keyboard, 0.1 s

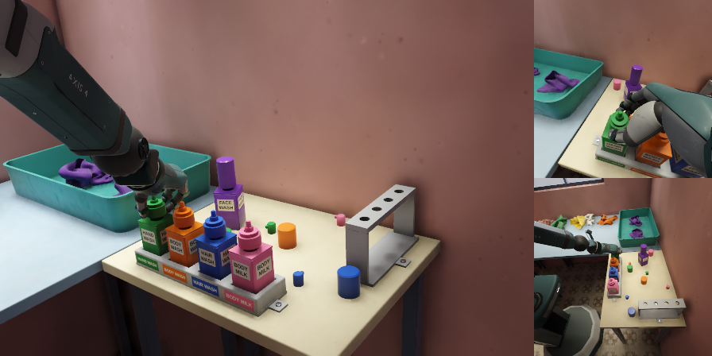R -230 357 827, -39 84 39, 70 0 71, 30, tips 16 24 124, 24 69 126, 6 70 125. Base. Camera 1269, -3 35 93, 100 7 0

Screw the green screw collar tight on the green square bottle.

> d1 r1 w1 k2 q2 l2 x1 thumb 0 -4 0 index 0 3 0 middle 1 3 0
